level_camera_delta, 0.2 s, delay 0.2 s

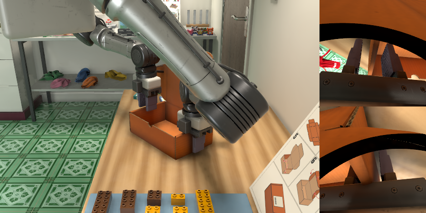R 95 488 863, 2 100 -2, 62 -3 -78, 23. L -48 431 1043, 0 100 0, 58 -1 -81, 36. Base. Camera 510, -1 39 92, 100 1 0

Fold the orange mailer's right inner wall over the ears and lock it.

R504512492487500489513 L465470540500557501540 B500500500
